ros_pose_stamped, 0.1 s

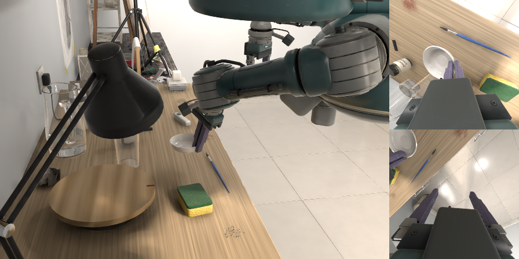R 361 -199 214, 0 0 -100, 0 -100 0, 80. L 434 -2 83, 33 -9 -94, -91 24 -34, 4. Camera -131 802 580, 53 -74 -41, -81 -58 0
right_pose: {position: {x: 0.3608, y: -0.1988, z: 0.2143}, orientation: {x: -1.000, y: 0.000, z: 0.000, w: 0.000}}
right_gripper: {position: 0.0800}
left_pose: {position: {x: 0.4341, y: -0.0024, z: 0.0831}, orientation: {x: -0.599, y: 0.781, z: -0.138, w: 0.107}}
left_gripper: {position: 0.0043}

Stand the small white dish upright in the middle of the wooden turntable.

right_pose: {position: {x: 0.3609, y: -0.1988, z: 0.2143}, orientation: {x: -1.000, y: 0.000, z: 0.000, w: 0.000}}
left_pose: {position: {x: 0.4340, y: -0.0028, z: 0.0830}, orientation: {x: -0.599, y: 0.781, z: -0.138, w: 0.107}}
left_gripper: {position: 0.0000}
